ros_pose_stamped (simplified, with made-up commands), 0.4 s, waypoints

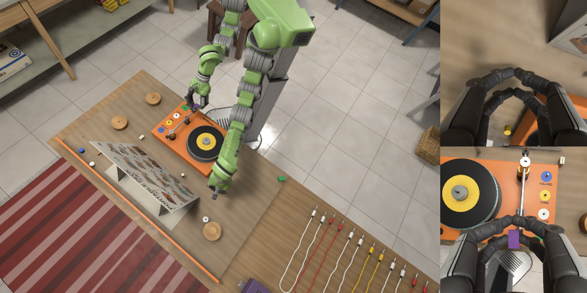R 373 264 178, 30 30 -91, 71 -71 0, 0, tips 18 -8 142, 18 4 141, -18 14 145, -18 -14 145. L 332 638 76, 0 0 -100, 83 -55 0, 0, tips 18 7 146, 18 -6 146, -18 -6 146, -18 7 146. Base. Camera 487 899 1114, -18 -40 -90, -97 23 10
right_pose: {position: {x: 0.3727, y: 0.2638, z: 0.1782}, orientation: {x: -0.902, y: -0.373, z: -0.201, w: 0.081}}
right_gripper: {position: 0.0000}
right_thumb: {thumb_x: 0.0184, thumb_y: -0.0076, thumb_z: 0.1420}
right_index: {index_x: 0.0184, index_y: 0.0037, index_z: 0.1408}
right_middle: {middle_x: -0.0184, middle_y: 0.0139, middle_z: 0.1450}
right_ring: {ring_x: -0.0184, ring_y: -0.0144, ring_z: 0.1451}
left_pose: {position: {x: 0.3323, y: 0.6375, z: 0.0757}, orientation: {x: 0.881, y: 0.473, z: 0.002, w: 0.000}}
left_gripper: {position: 0.0000}
left_thumb: {thumb_x: 0.0182, thumb_y: 0.0069, thumb_z: 0.1461}
left_index: {index_x: 0.0184, index_y: -0.0060, index_z: 0.1460}
left_middle: {middle_x: -0.0184, middle_y: -0.0063, middle_z: 0.1458}
left_ring: {ring_x: -0.0184, ring_y: 0.0065, ring_z: 0.1460}
base: {forward: 0.0000, left: 0.0000, turn_left: 0.000}

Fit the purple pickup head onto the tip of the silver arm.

right_pose: {position: {x: 0.3724, y: 0.2645, z: 0.1780}, orientation: {x: -0.902, y: -0.373, z: -0.201, w: 0.081}}
right_gripper: {position: 0.0114}
right_thumb: {thumb_x: 0.0184, thumb_y: -0.0166, thumb_z: 0.1455}
right_index: {index_x: 0.0184, index_y: 0.0149, index_z: 0.1452}
right_middle: {middle_x: -0.0184, middle_y: 0.0128, middle_z: 0.1451}
right_ring: {ring_x: -0.0184, ring_y: -0.0135, ring_z: 0.1452}
left_pose: {position: {x: 0.3318, y: 0.6383, z: 0.0754}, orientation: {x: 0.881, y: 0.473, z: 0.002, w: 0.001}}
left_gripper: {position: 0.0005}
left_thumb: {thumb_x: 0.0182, thumb_y: 0.0040, thumb_z: 0.1447}
left_index: {index_x: 0.0184, index_y: -0.0023, index_z: 0.1443}
left_middle: {middle_x: -0.0184, middle_y: -0.0035, middle_z: 0.1441}
left_ring: {ring_x: -0.0184, ring_y: 0.0030, ring_z: 0.1442}
base: {forward: -0.0075, left: 0.0087, turn_left: -0.036}
